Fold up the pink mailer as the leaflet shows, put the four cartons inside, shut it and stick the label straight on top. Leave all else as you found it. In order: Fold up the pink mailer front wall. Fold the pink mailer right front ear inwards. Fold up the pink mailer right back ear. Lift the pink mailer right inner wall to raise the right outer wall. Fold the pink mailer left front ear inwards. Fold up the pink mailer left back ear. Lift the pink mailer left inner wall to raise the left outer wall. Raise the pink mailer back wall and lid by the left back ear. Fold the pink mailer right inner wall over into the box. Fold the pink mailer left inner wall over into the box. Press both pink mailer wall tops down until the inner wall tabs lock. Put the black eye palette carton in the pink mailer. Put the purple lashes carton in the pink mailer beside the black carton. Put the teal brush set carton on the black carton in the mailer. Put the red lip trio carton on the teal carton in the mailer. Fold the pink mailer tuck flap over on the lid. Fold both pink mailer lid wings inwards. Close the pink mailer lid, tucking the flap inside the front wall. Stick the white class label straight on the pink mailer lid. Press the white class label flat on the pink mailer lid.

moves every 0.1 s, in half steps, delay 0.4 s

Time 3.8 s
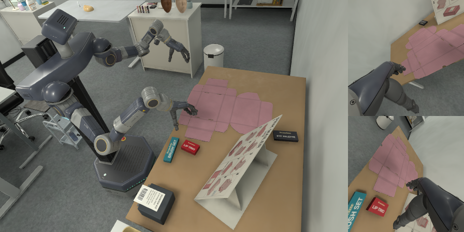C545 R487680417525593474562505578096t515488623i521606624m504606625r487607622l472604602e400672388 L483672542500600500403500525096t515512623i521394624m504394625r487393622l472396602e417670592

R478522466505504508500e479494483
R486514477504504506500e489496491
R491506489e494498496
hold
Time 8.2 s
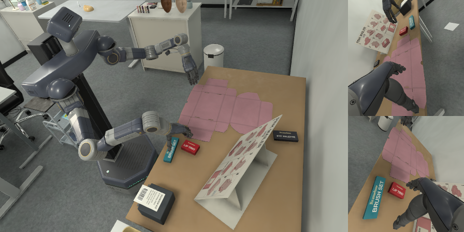C545 R479694401507598482568509573096t515488623i521606624m504606625r487607622l472604602e390668381 L501694525517598511487491599096t515512623i521394624m504394625r487393622l472396602e437676585

B530558474
R498498502 B529557474
B527554475
B525550477
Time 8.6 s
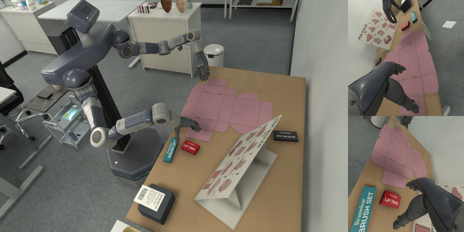C545 R490694410506598482573509568096t515488623i521606624m504606625r487607622l472604602e399668397 L521694533517598509494491599096t515512623i521394624m504394625r487393622l472396602e460675596

B523545480
B519538483
L496498499 B514530486
B510521490
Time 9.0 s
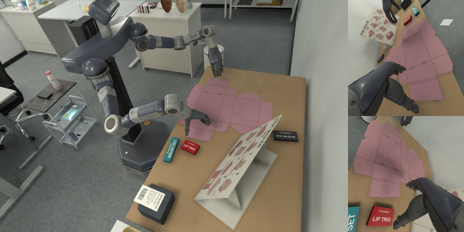C545 R502694420504598481578509562096t515488623i521606624m504606625r487607622l472604602e410668413 L543694540518598508503492600096t515512623i521394624m504394625r487393622l472396602e487675608

B506511494
hold
R495500497
hold
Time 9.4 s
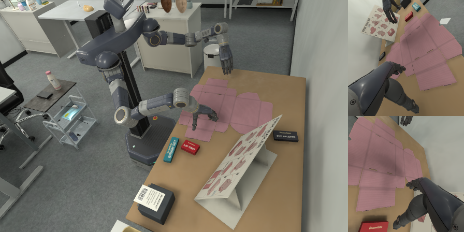C545 R511694426503598481581509558096t515488623i521606624m504606625r487607622l472604602e418668424 L558694543518598507508492599096t515512623i521394624m504394625r487393622l472396602e506676614

hold
hold
hold
hold
